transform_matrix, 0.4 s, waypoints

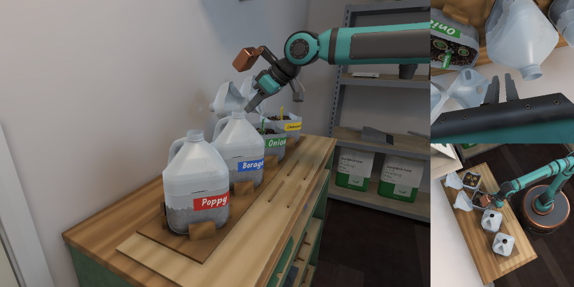R 665 207 251, 62 21 -76, -32 95 0, 14. Camera 124 787 436, 73 -59 -36, -64 -77 -2
matrix: -0.719 -0.322 0.615 0.665 -0.243 0.947 0.211 0.207 -0.651 0.002 -0.759 0.251; gripper: 0.014

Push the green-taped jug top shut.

matrix: -0.716 -0.321 0.620 0.829 -0.243 0.947 0.209 0.169 -0.654 -0.001 -0.756 0.329
